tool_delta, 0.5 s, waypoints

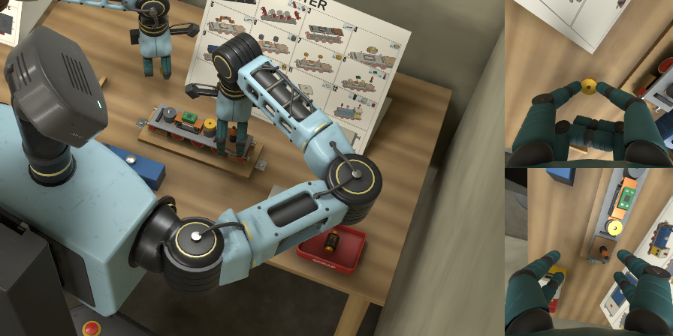R 38 1323 930, 0 100 1, 8 -1 100, 78, tips 18 -47 131, 19 47 131, -19 46 131, -19 -46 131. L -125 1395 1134, 0 100 0, 16 0 -99, 18, tips 19 17 131, 19 -17 133, -19 19 81, -19 -12 104. Base. Camera 1459, 5 84 54, 100 -6 0

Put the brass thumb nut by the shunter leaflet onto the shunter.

R462463500501500381501t500500500i500500500m500501500r500500500 L510539475499499377485t500489496i500517494m500502504r500491487 B500500500
